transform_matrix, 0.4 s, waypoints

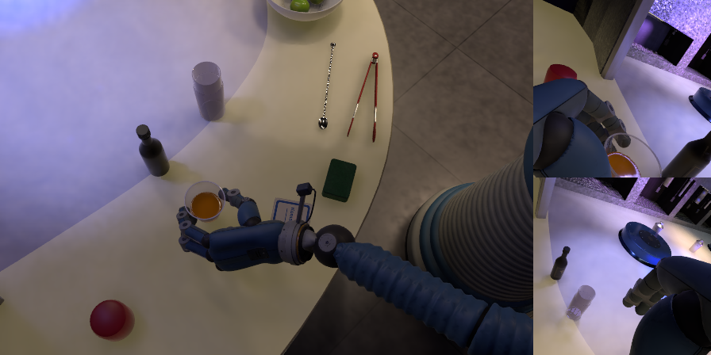R 767 -199 445, 0 0 -100, 100 0 0, 154, tips 26 -17 196, 37 167 199, 7 168 200, -22 168 194. L 1028 194 87, 51 -68 -53, -80 -60 0, 68, tips 26 -27 198, 42 -123 199, 11 -118 199, -19 -66 94. Camera 894 572 1115, 0 -41 -91, -100 -4 1
right matrix: -0.001 1.000 -0.003 0.767 1.000 0.001 -0.002 -0.199 -0.002 -0.003 -1.000 0.445; gripper: 0.154; thumb: 0.026 -0.017 0.196; index: 0.037 0.167 0.199; middle: 0.007 0.168 0.200; ring: -0.022 0.168 0.194
left matrix: 0.315 -0.801 0.510 1.028 -0.420 -0.599 -0.681 0.194 0.851 0.001 -0.525 0.087; gripper: 0.068; thumb: 0.026 -0.027 0.198; index: 0.042 -0.123 0.199; middle: 0.011 -0.118 0.199; ring: -0.019 -0.066 0.094

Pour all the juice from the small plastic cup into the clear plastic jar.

right matrix: -0.001 1.000 -0.001 0.767 1.000 0.001 -0.001 -0.199 -0.001 -0.001 -1.000 0.445
left matrix: 0.334 -0.780 0.529 1.035 -0.432 -0.626 -0.649 0.112 0.838 -0.012 -0.546 0.153; gripper: 0.053; thumb: 0.028 -0.035 0.198; index: 0.041 -0.119 0.199; middle: 0.011 -0.114 0.198; ring: -0.019 -0.069 0.089
